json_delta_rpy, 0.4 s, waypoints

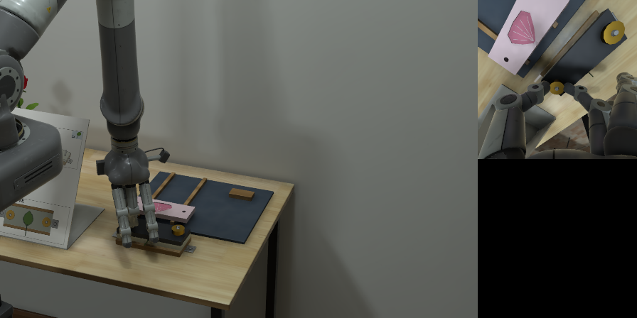R 430 -15 822, 0 0 -100, -65 -76 0, 23, tips 0 -25 176, 30 112 167, 0 21 178, -30 112 167. Camera -827 -979 1801, 78 42 -47, 48 -88 2

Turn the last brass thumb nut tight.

{"arm": {"position": {"x": -0.2, "y": 1.4, "z": 0.3}, "rotation": {"roll": 0.0, "pitch": 0.0, "yaw": -45.5}, "grip": 0.05, "thumb": {"thumb_x": 0.0, "thumb_y": 9.1, "thumb_z": -2.8}, "index": {"index_x": 0.0, "index_y": -13.6, "index_z": 7.8}, "middle": {"middle_x": 0.0, "middle_y": -13.7, "middle_z": -4.6}, "ring": {"ring_x": 0.0, "ring_y": -13.0, "ring_z": 7.8}}}
